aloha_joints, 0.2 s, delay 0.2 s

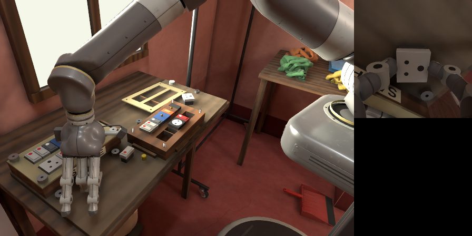R joints -39 56 19 76 -29 58 -101, 465 522 60, -7 5 -100, -80 60 9, 40, tips 0 -33 175, 30 112 167, 0 30 177, -30 111 169. Torso joints 768. Camera 4 662 566, 59 -57 -57, -66 -75 7
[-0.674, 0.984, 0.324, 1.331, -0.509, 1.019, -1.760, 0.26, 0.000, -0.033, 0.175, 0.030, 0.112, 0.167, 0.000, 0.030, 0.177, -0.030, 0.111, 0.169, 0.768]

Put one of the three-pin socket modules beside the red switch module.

[-0.622, 0.814, 0.290, 1.489, -0.431, 1.005, -1.599, 0.17, 0.000, -0.014, 0.170, 0.030, 0.105, 0.172, 0.000, 0.002, 0.168, -0.030, 0.106, 0.171, 0.768]
